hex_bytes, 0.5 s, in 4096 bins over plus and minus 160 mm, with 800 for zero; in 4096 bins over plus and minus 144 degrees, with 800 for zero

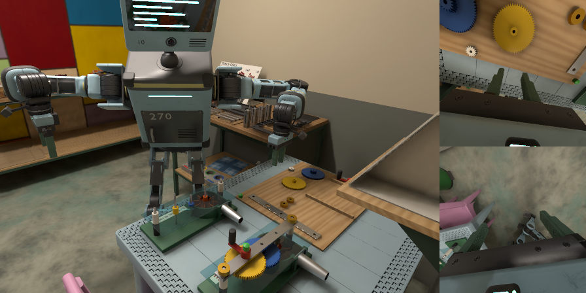R -559 377 823, 0 100 -1, -65 1 76, 110. L 252 498 1004, -1 100 0, -70 -1 -72, 37. Base. Camera 1308, 1 40 92, 100 -2 0

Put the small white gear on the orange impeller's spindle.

8008008008008008000008663429548058027EFAAC800800800
